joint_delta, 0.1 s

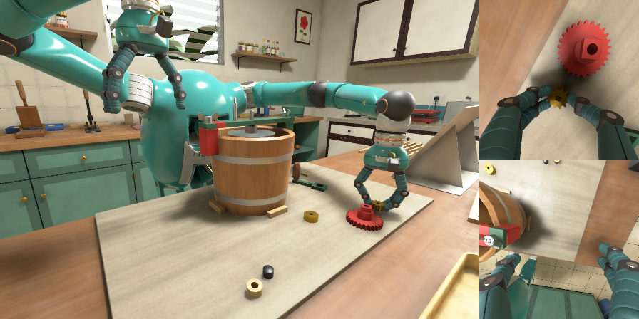R joints 129 88 -70 107 -63 108 -51, 438 -281 282, -2 -1 -100, 25 -97 0, 120, tips 0 -69 146, 12 68 147, -12 68 147. L joints 112 42 -83 47 -82 84 -122, 678 183 39, 1 -1 -100, -87 -49 0, 21, tips 0 20 145, 12 -18 146, -12 -19 146. Torso joints 385. Base. Camera 889 -399 296, -78 56 -28, 59 81 0

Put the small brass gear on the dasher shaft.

R478462480473469466591481t500510500i500489500m500489500 L536521509532508539511485t500492497i500507498m500505499 B500500500
